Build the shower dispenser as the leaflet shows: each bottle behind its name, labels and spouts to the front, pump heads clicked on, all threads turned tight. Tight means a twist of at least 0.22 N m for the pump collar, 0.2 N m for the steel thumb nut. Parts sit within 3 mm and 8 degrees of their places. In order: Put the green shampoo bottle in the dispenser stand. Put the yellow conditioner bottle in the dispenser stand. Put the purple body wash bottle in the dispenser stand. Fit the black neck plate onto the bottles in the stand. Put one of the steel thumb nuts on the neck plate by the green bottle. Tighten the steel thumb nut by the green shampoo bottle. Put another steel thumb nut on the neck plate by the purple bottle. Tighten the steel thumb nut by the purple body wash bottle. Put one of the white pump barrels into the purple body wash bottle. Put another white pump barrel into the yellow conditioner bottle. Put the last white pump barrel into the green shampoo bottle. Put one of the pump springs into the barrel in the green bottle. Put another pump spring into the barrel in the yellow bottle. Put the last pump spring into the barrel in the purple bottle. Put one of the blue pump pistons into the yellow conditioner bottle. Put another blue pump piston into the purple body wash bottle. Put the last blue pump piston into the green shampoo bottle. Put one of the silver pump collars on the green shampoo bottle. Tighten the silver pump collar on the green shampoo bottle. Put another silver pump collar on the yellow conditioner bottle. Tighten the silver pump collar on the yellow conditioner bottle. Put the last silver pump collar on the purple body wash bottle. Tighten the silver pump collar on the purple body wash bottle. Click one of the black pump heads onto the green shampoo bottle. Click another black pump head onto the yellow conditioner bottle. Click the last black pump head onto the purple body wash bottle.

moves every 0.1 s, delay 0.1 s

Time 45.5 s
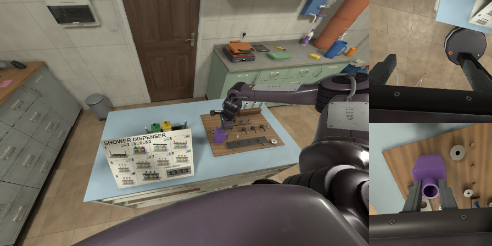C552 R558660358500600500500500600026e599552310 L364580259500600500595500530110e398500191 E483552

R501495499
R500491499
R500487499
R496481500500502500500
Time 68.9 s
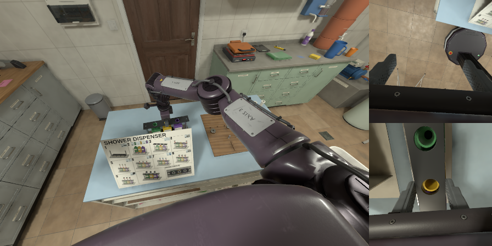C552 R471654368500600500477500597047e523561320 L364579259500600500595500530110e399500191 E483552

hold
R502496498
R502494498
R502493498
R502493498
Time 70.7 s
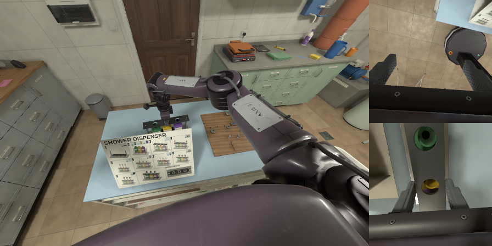C552 R471652368499600507477493597047e530558323 L364579259500600500595500530110e399500191 E483552

R501502498509500502500
R502501498506500502500
R502501499
R501501501
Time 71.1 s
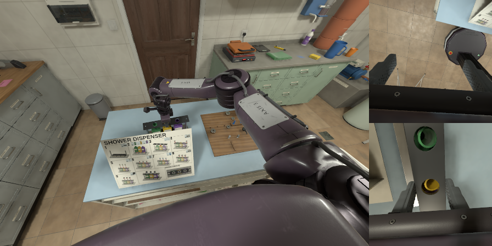C552 R471653368496599517477483596047e536558324 L364579259500600500595500530110e399500191 E483552

R500500502
R501500501497500499500
R502501499495500498500
R502501498493500498500
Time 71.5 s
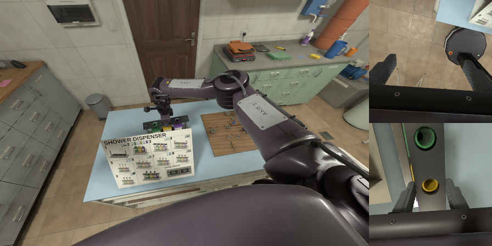C552 R471654369497599514477486596047e533559324 L364579259500600500595500530110e399500191 E483552

R503501498493500498500
R502500498493500498500
R502499497493500498500
R502500497496500499500
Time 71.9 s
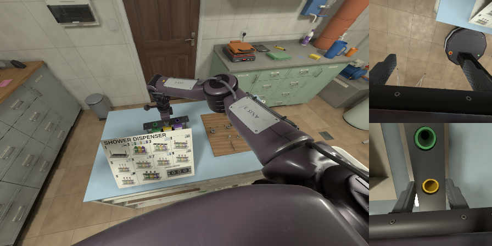C552 R471655369499600504477496597047e526561321 L364579259500600500595500530110e399500191 E483552

R502501498
R503503498
R503504498
R503505498
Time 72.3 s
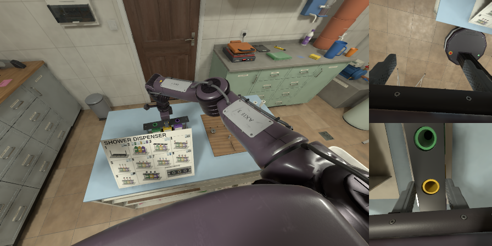C552 R471656368500600500477500597047e522562319 L364579259500600500595500530110e399500191 E483552

R502504498
R502504498
R502504498
R503505498
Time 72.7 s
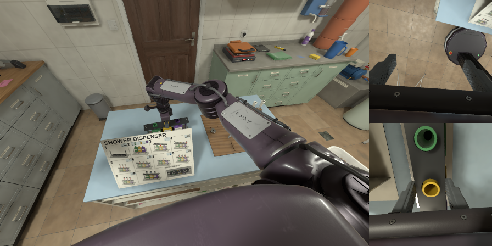C552 R471658368500600500477500597047e521564319 L364579259500600500595500530110e399500191 E483552

R503504498
hold
R503501498
hold
